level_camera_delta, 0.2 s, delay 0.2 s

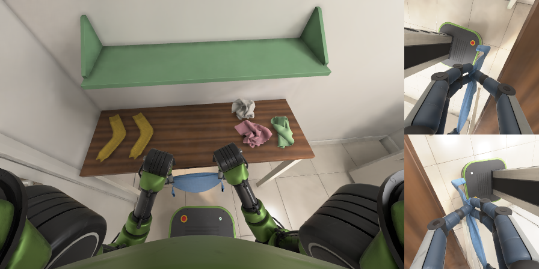R 91 678 205, 2 97 -24, -6 -24 -97, 0, tips 0 -8 145, 12 6 147, -12 3 147. L -146 678 185, 2 97 -24, -22 24 95, 0, tips 0 8 145, 12 -6 147, -12 -5 147. Base. Camera 1531, 0 85 52, 100 0 0

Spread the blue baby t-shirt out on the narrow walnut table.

R498502543500500500500t500523487i500481490m500481490 L495502542500500500500t500476487i500520489m500519490
